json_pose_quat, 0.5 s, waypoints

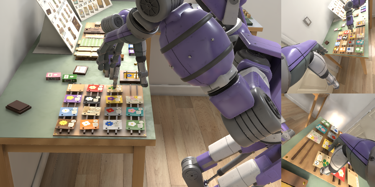R 466 -152 45, 0 2 -100, -2 100 2, 40, tips 15 9 125, 15 85 126, 6 44 74, -10 40 66. L 421 340 323, 0 -1 -100, -67 75 0, 96, tips 15 12 123, 21 -106 124, 4 -106 125, -13 -107 122. Base. Camera 417 1060 676, -4 -87 -49, -100 2 4
{"right": {"position": [0.466, -0.152, 0.045], "rotation": [0.000, -0.009, 1.000, 0.012], "gripper": 0.040, "thumb": [0.015, 0.009, 0.125], "index": [0.015, 0.085, 0.126], "middle": [0.006, 0.044, 0.074], "ring": [-0.010, 0.040, 0.066]}, "left": {"position": [0.421, 0.340, 0.323], "rotation": [0.004, 0.357, -0.934, 0.003], "gripper": 0.096, "thumb": [0.015, 0.012, 0.123], "index": [0.021, -0.106, 0.124], "middle": [0.004, -0.106, 0.125], "ring": [-0.013, -0.107, 0.122]}, "base": [0.000, 0.000, 0.000]}

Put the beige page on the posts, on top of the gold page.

{"right": {"position": [0.466, -0.150, 0.017], "gripper": 0.037, "thumb": [0.015, 0.012, 0.125], "index": [0.015, 0.081, 0.126]}, "left": {"position": [0.421, 0.339, 0.323], "rotation": [0.005, 0.359, -0.933, 0.002]}}
